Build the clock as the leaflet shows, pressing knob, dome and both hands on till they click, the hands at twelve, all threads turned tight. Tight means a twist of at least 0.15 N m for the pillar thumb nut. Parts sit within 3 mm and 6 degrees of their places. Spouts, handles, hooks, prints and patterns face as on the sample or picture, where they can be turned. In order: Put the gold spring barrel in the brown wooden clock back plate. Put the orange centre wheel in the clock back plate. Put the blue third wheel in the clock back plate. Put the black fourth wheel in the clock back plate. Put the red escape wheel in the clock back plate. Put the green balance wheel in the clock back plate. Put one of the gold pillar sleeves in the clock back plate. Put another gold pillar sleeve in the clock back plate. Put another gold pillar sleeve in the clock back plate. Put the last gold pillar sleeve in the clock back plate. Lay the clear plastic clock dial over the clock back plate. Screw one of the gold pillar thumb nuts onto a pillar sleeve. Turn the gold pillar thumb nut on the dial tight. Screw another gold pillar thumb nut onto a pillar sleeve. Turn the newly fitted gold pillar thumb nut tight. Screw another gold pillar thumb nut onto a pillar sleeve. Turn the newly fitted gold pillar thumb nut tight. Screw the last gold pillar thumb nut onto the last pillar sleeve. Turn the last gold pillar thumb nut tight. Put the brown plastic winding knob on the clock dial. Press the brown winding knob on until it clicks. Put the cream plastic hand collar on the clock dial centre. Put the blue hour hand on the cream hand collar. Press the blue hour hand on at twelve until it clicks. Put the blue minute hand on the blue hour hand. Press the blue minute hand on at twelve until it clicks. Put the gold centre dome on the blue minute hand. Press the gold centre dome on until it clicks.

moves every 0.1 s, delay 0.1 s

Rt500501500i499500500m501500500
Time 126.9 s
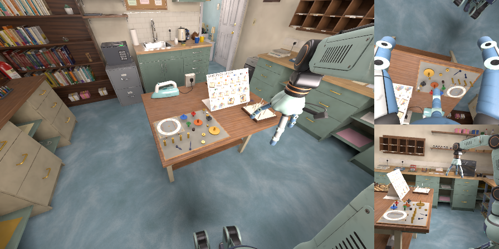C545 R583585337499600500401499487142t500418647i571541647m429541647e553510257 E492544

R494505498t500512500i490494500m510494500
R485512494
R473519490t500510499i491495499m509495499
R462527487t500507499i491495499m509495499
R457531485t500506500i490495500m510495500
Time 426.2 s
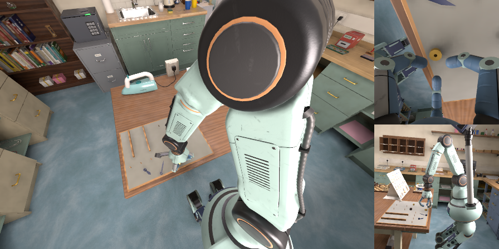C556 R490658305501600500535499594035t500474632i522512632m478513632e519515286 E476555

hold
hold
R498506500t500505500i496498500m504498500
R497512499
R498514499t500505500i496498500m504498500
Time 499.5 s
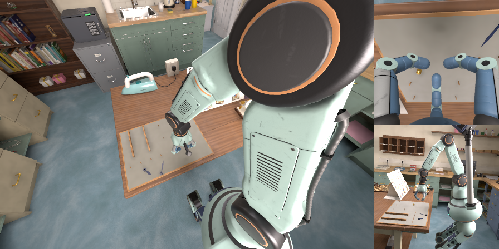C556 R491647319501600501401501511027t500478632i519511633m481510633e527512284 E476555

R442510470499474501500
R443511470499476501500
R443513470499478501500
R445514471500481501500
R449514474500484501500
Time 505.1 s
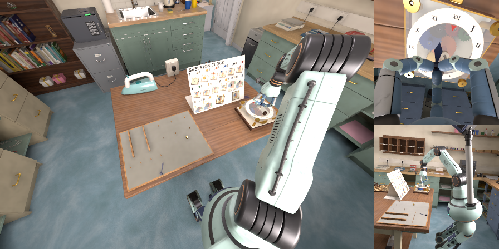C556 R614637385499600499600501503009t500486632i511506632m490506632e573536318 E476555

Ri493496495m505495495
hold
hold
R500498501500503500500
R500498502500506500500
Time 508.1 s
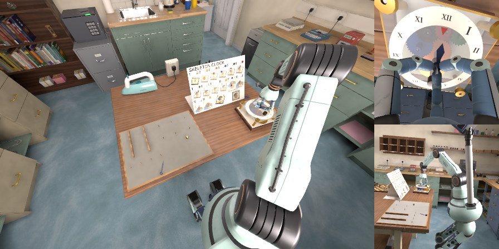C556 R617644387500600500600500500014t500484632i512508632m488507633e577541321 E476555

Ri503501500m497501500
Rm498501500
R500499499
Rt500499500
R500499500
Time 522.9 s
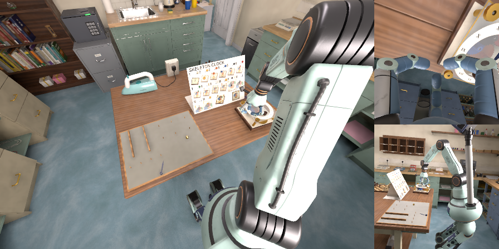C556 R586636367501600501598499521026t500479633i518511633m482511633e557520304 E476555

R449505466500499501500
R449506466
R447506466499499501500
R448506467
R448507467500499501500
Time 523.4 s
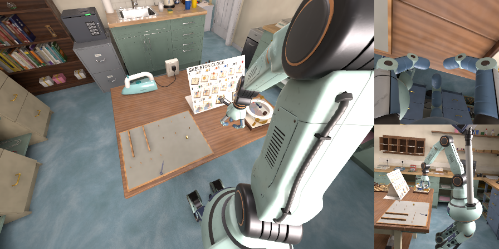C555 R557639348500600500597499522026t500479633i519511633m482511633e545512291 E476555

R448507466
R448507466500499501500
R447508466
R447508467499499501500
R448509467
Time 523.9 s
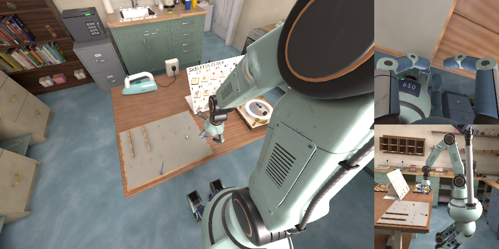C556 R528643329501600501597499524026t500479633i519511633m482511633e538509281 E476555

R448509467499499501500
R448509467
R447510467
R447511468500499502500
R447512467
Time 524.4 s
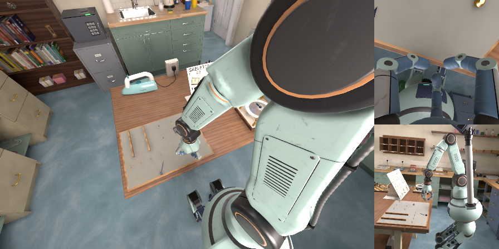C556 R500648311501600500597499525026t500479633i519511633m482511633e530510281 E476555

R447513467
R449514469
R453515471499499501500
R464514477
R477512486
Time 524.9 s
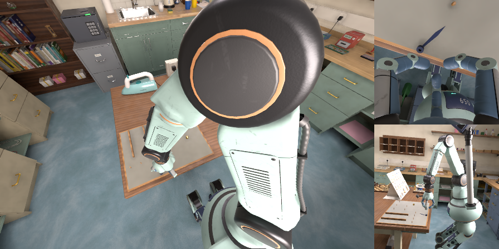C556 R473655294501600501596499527026t500479633i519511633m482511633e512516281 E476555

R488508494
hold
hold
R500500500
R500501501t500505500i495497500m505497500
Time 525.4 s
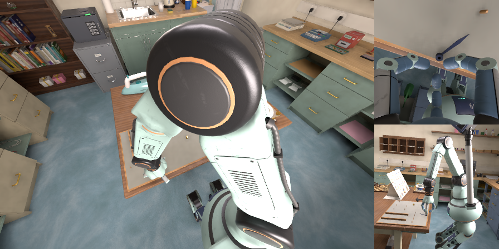C556 R466658290500600500596500527026t500479633i519511633m482511633e506519281 E476555

R499507504
R499513507t500505500
R499516505t500504500i495497500m505497500
R500515502t500504500i495497500m505497500
R500510500t500504500i495497500m505497500
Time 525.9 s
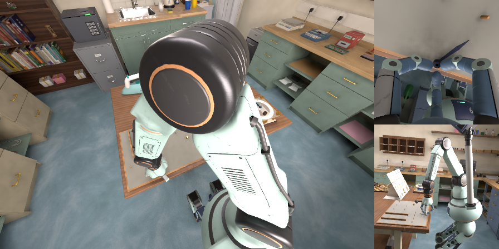C556 R466663292500600500596500527014t500485633i513508633m487508633e503522283 E476555

Rt500504500i499500500m501500500
Rt500500499i498499498m502499499
Rt500502498i495497496m505497497
R500503500t500504496i492495494m508495495
hold
hold
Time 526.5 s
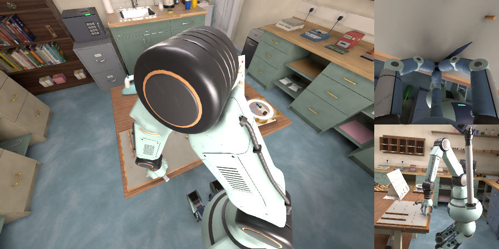C556 R466665292500600500596500527009t500487632i511506632m489506632e501523284 E476555

R499501500500497500500i492496496
R499500500500492500500m508496496
R500500500500481500500
R500500500500470500500
R500501500500465500500
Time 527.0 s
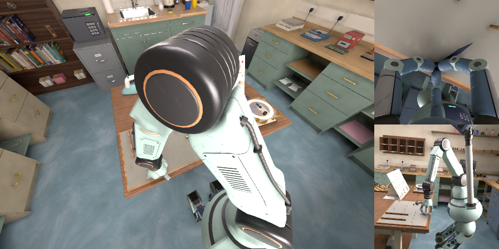C556 R466665292500600500589500546009t500487632i511506633m489506632e501523284 E476555

R500501500500467500500
R500501500500480500500
R500501500500493500500
hold
hold
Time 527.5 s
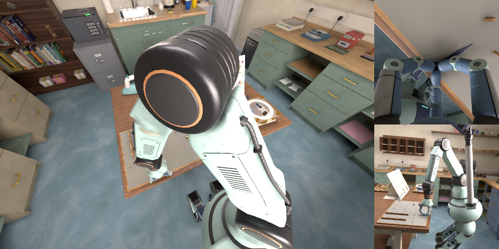C556 R466665292500600500565500576009t500487632i511506633m489505632e501523284 E476555

Rt500502499i496498498m504499498
R500500500t500500501i499500500m501500500
Rt500498500i502501500m498501500
Rt500496500i504502500m496502500
Rt500493500i507504500m494504500
Rt500495500i505503500
Rt500498500
Rm499501500
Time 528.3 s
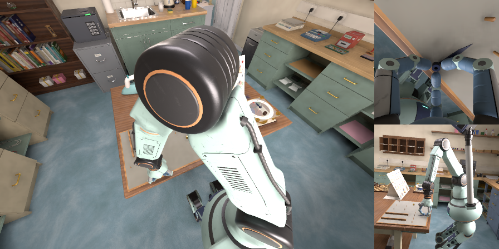C556 R466665292500600500565500576021t500481632i516509633m484509632e501523284 E476555

R500500500500502500500
R500500500500507500500
R500500500500519500500
R500500500500535500500
R500501500500543500500
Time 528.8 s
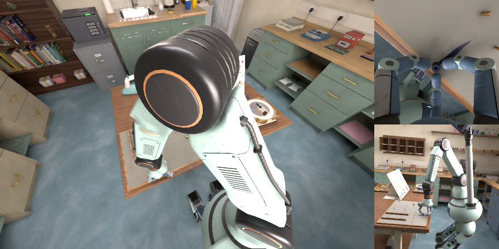C556 R466665292500600500575500566023t500481632i517510633m483509632e501523284 E476555

R500502500500544500500
R500502500500533500500
R500501500500516500500
hold
hold
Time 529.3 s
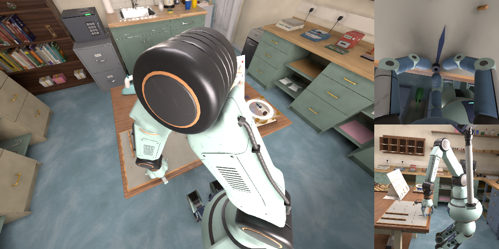C556 R466666292500600500600500510023t500481632i517510633m483509632e501524284 E476555

Rt500505500i495497500m504498500
R499500500
Rt500505500m504498500
Rt500504500i495497500m505498500
Rt500504500i495497500m504498500
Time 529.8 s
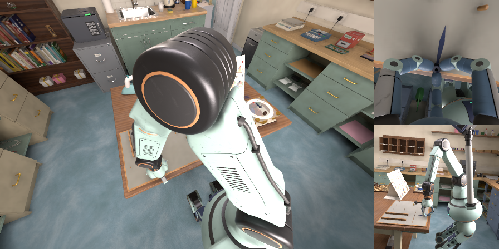C556 R466666292500600500600500510013t500486632i513507633m486508633e501524284 E476555

Rt500499500i499499499m501500499
Rt500501498i497498496m503498497
R500495500t500503497i494497495m506496495
R502489502i495498496m505497496
R514485509m504498497
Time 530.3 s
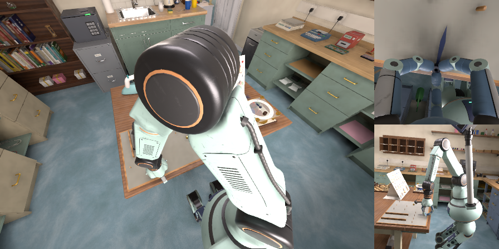C556 R466664292500600500600500510010t500487632i511506632m488506632e501523284 E476555

R527482517i496498498
R540481526500501500500
R549483531500501499500
R552485533500501499500i496497497m505497497
R553486534500501499500t500504498i495496497m506497497
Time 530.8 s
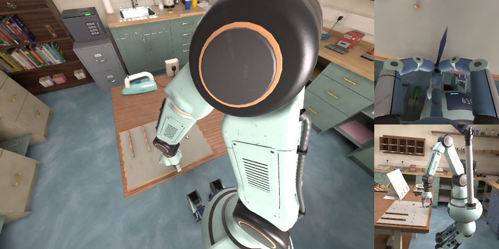C556 R488654306499600500600501508010t500487632i511506632m488507632e521514284 E476555

R553488534500501499500t500504497i494496496m506497496
R553488534
R553489534501501499500
R553489534501502498500
R554489535
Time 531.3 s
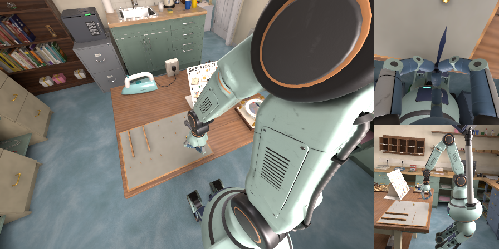C556 R514648322499600500600501506010t500487632i511506632m488506632e533510284 E476555

R555490535500501499500
R556491535500501499500
R555491536500501498500
R554491536500502498500
R554491535
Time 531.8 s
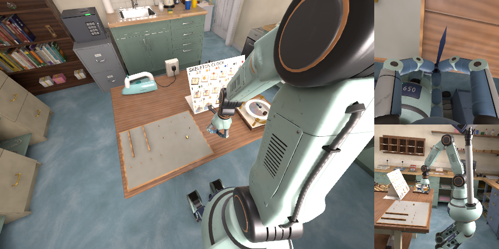C556 R544642341499600499600501504010t500487631i511506632m488506632e541511287 E476555

R554492535500501499500
R555493535500501499500
R555493535501502499500
R554493535
R554494535500501499500
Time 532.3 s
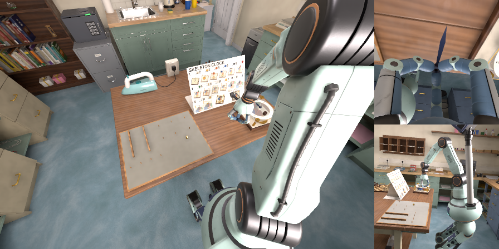C556 R574638359499600500600501501009t500487631i511506632m488506632e551516298 E476555

R554495535500501499500
R553495535500501499500
R554496535500501499500
R553498534
R549501531501501499500m506496496
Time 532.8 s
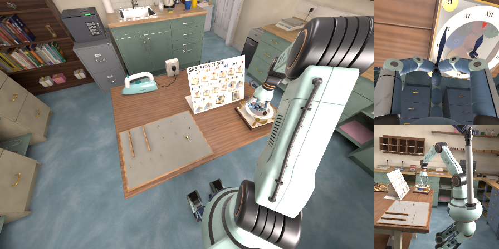C556 R603635378499600499600501500009t500487631i511506632m488506632e566527312 E476555

R535506523
R521510514
R509508506
hold
hold
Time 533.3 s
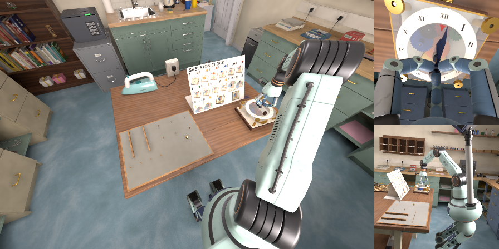C556 R617638387500600500600500499009t500487632i511506632m488506632e576539320 E476555

hold
R499500502500497500500
R498501504500495500500
R500503501
R501505498
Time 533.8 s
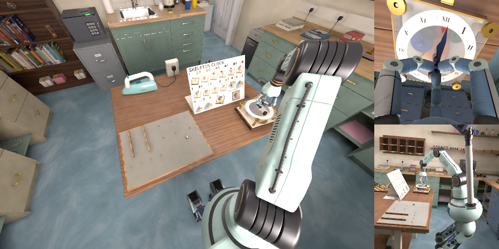C556 R617638388500600500600500503009t500487632i510506632m488506632e576539320 E476555

R501505498
R500504500
hold
hold
hold
R500505500
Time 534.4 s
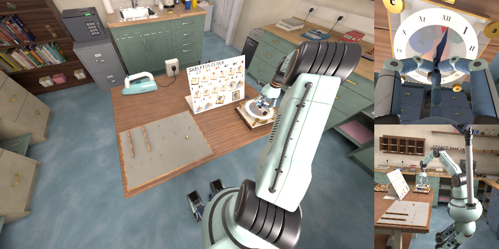C556 R617640387500600500600500503009t500487631i510506632m488506632e576540320 E476555

R500509499
R499507499
hold
hold
Rt500503499i496497497m504497497
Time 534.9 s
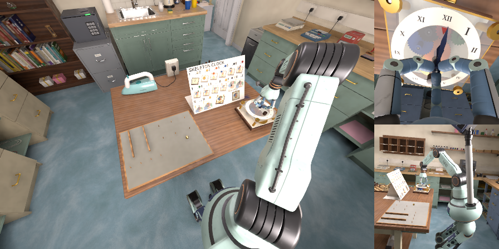C556 R617642387500600500600500503009t500487631i511506632m488506632e576540321 E476555

Rt500501500i498499499m502499499
Rt500499500i501500500m499500500
Rt500497500i502501500m497501500
Rt500496500i503502500m497502500
Rt500497500
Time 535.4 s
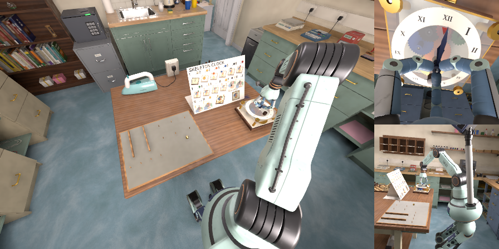C556 R617642387500600500600500503013t500486632i512507633m487507632e576540321 E476555

Rm499501500
Ri502501500
Rt500499500
hold
R500499500t500499501
R500497500
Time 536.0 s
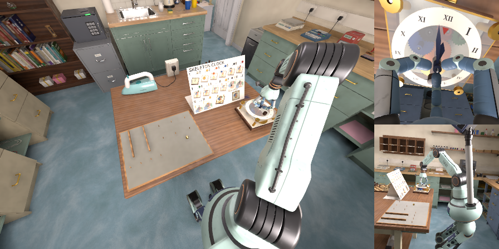C556 R617642387500600500600500503019t500482632i516509632m485509632e576540321 E476555

R500496500
R500495500
R500495500
hold
hold
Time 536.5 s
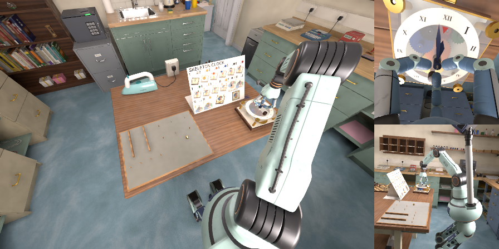C556 R617640387500600500600500503020t500482633i516509632m485509632e576540320 E476555

hold
R500503500t500505500i496498500m504498500
R500505500
R500507500t500505500i496498500
R500506500t500504500i496498500m504498500
R500504500t500504500i500500501m500500501
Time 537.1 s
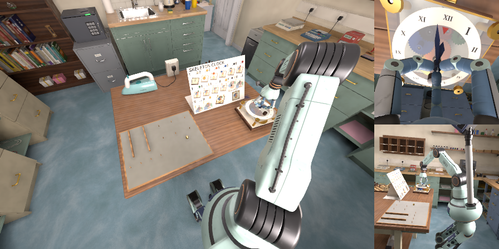C556 R617642387500600500600500503011t500487633i512507632m488507632e576540321 E476555

Rt500500499i499499499m501500499
Rt500502498i496497497m504498498
Rt500503497i493496495m507496496
Rt500504497m507496496
hold
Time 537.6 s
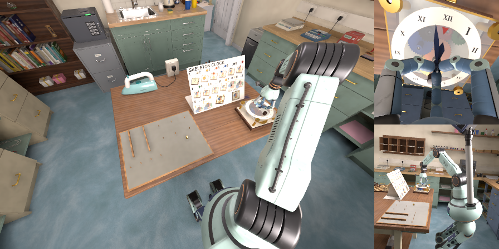C555 R617643387500600500600500503009t500488632i511506632m489506632e576540321 E476555

R500502500500501500500
R500502500500505500500i493497496
R500502500500510500500
R500502500500512500500
R500502499500512500500
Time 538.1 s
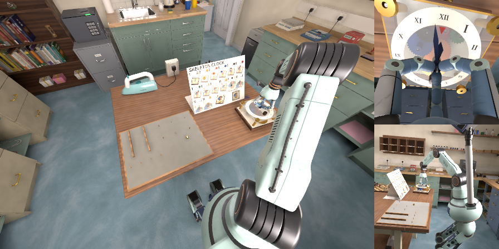C555 R617643387500600500600500493009t500488632i512506632m489506632e576540321 E476555

hold
hold
R500502500499501500500
hold
hold
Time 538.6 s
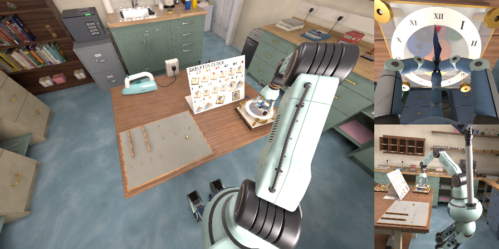C555 R617643387500600500599500485009t500488632i512506632m489506632e576540321 E476555

Rt500503498i495498497m505497497
Rt500501499i498499499m502499499
Rt500499500i501500500m499501500
Rt500497500i503502500m497502500
Rt500496500i504502500m496502500
R500501500i503502500
Rt500497500
Ri501501501m499501501
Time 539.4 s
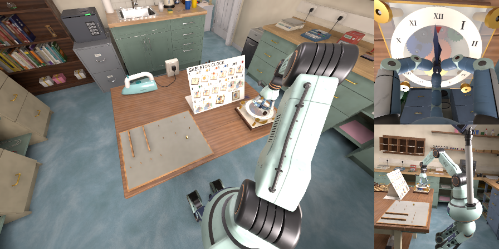C556 R617643387500600500599500485018t500483632i516508632m485508631e576541321 E476555

Rt500499501
Rt500499501
R500499500
R500497500
R500495500
R500494500
R500495500
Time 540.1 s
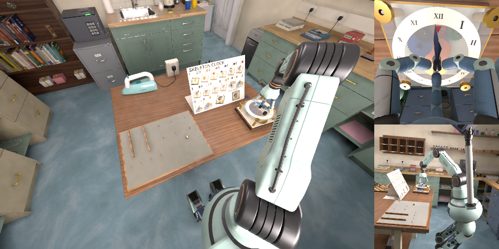C556 R617641387500600500599500485020t500482633i516509633m484509632e576540321 E476555

R500497500
hold
hold
hold
R500502500t500505500i496498500m504498500
R500505500
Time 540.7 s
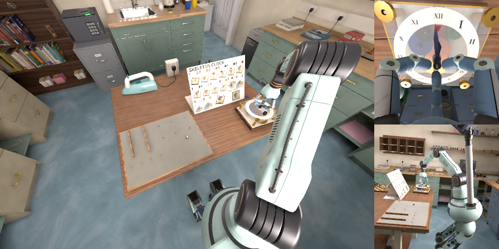C556 R617640387500600500599500485020t500482633i516509633m484509632e576540320 E476555

R500507500t500505500i496498500m504498500
R500507500t500504500i496498500m504498500
Rt500504500i498499500m504498500
Rt500500499i498499499m502499499
Rt500502497i495497496m504497496
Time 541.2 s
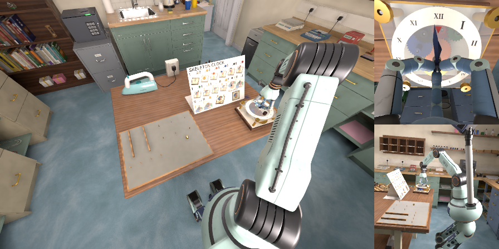C555 R617642387500600500599500485010t500488633i512507633m489507633e576540321 E476555

Rt500504496i492495494m507496494
Ri493496495
Rt500504498m506497496
R500502500500501501500
R500501500500505501500
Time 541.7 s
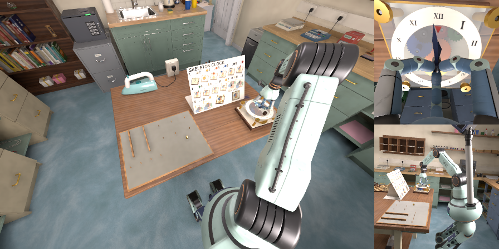C555 R617643387500600500599500484009t500488631i512507632m489506632e576541321 E476555

R500501500500508500500
R500501500500506500500
hold
hold
Rt500502499i497498498m503499498
Rt500501500i499500500m501500500
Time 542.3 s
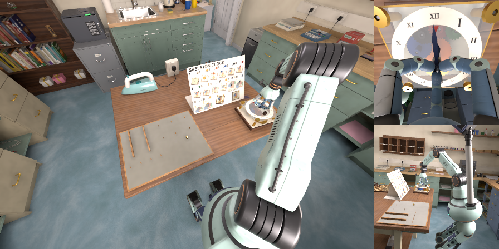C556 R617643387500600500597500477009t500488632i512507632m489506631e577541321 E476555

Rt500498500i502501500m498501500
Rt500495500i504502500m496502500
Rt500496500
Ri502501500
Rt500499500
Rt500499501i500501501m499501501
hold
Rt500499501i501501501
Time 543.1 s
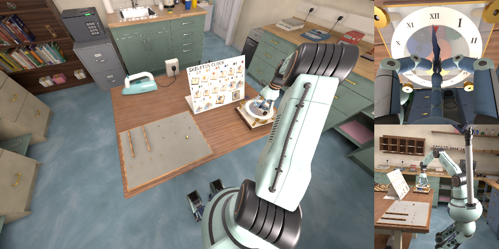C556 R617643387500600500597500477019t500482633i515509632m485509632e577541321 E476555

R500498500t500499500
R500496500
R500494500
R500494500
R500495500
hold
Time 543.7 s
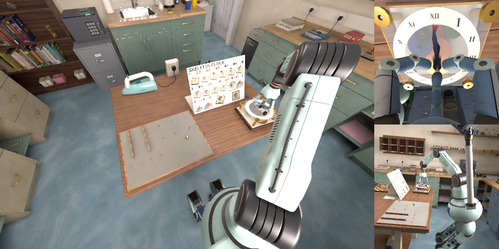C556 R617641387500600500597500477020t500481633i516510633m484509632e576540320 E476555

hold
hold
Rt500505500i496497500m504498500
R500499500
Rt500505500i495497500m504498500
R500500500t500504500i495498500m504498500
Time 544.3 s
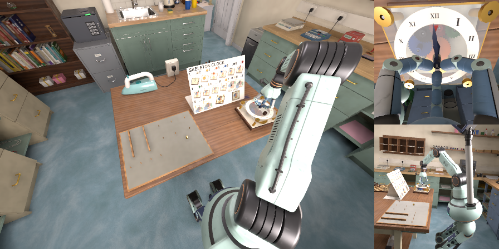C556 R617640387500600500597500477013t500486633i513507633m487507633e576540320 E476555

R500501500t500504497i493496495m507496496
R500502500t500502500i498499500m502499500
Rt500505497i493496495m507496495
Rt500509494i488493491m511494491
Rt500499502i502501502m498501502
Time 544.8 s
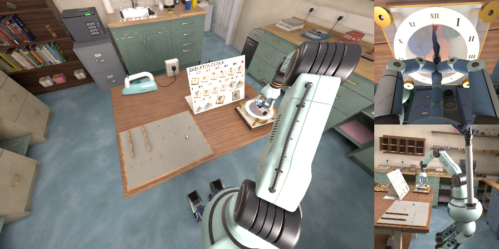C556 R617640387500600500597500477001t500492631i507504631m493504631e576540320 E476555

R499500500t500497502
Rm497501503
Rt500499501m498501501
hold
R500502500
R500503500
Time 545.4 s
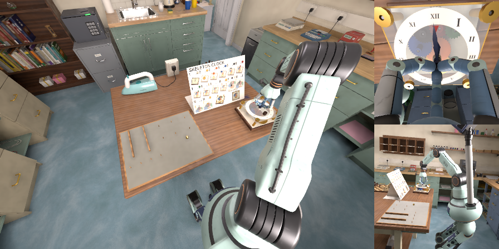C556 R617640387500600500597500477005t500489633i509505633m490506633e576540320 E476555

R500505500m501500500
R500507500
R500510499
R500513499m500500501
R500515499
